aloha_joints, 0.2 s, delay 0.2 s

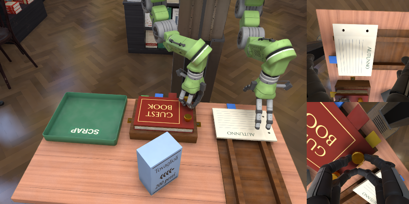R joints -27 -39 86 61 127 138 14, 387 -39 936, 0 0 -100, -78 63 0, 22, tips 19 -19 146, 18 20 146, -18 4 140, -18 -6 141. L joints 1 -33 85 64 67 -156 -111, 436 205 978, 0 0 -100, 100 4 0, 126, tips 18 100 127, 18 -102 129, -18 -102 129, -18 102 129. Torso joints 758. Base. Camera 1090 -114 1609, -71 -9 -69, -12 99 0
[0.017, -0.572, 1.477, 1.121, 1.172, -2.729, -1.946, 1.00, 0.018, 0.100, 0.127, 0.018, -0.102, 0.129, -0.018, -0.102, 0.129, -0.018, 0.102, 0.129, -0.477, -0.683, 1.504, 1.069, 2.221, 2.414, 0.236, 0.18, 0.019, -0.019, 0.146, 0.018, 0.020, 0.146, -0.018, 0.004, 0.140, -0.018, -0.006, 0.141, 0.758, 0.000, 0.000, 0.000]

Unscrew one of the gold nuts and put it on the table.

[0.016, -0.572, 1.478, 1.121, 1.172, -2.729, -1.945, 1.00, 0.018, 0.102, 0.127, 0.018, -0.103, 0.128, -0.018, -0.103, 0.128, -0.018, 0.103, 0.128, -0.504, -0.747, 1.514, 1.124, 2.227, 2.412, -0.666, 0.06, 0.018, 0.018, 0.125, 0.018, -0.029, 0.113, -0.018, -0.026, 0.119, -0.018, 0.025, 0.119, 0.758, 0.000, 0.000, 0.000]
